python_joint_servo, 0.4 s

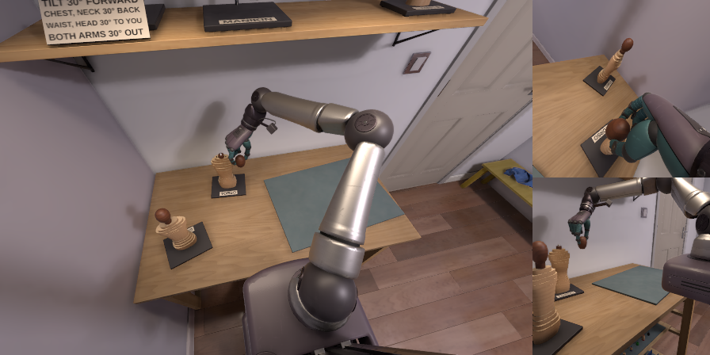R joints 33 60 68 75 -16 74 -87, 552 126 249, 0 1 -100, -35 94 1, 19, tips 15 23 124, 16 71 125, 7 45 63, -10 42 56, -22 42 51. Torso joints 687. Base. Camera 17 137 806, 61 -13 -79, -21 -98 0
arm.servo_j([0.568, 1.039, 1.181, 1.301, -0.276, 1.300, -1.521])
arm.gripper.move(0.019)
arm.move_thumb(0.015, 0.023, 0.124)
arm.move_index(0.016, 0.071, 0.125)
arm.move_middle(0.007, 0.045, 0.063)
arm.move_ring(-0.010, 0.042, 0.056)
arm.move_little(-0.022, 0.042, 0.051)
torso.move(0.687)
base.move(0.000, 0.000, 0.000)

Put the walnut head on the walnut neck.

arm.servo_j([0.160, 1.157, 1.148, 0.779, -0.328, 1.628, -1.618])
arm.gripper.move(0.004)
arm.move_thumb(0.017, 0.042, 0.119)
arm.move_index(0.017, 0.052, 0.121)
arm.move_middle(0.007, 0.045, 0.062)
arm.move_ring(-0.010, 0.043, 0.056)
arm.move_little(-0.021, 0.041, 0.051)
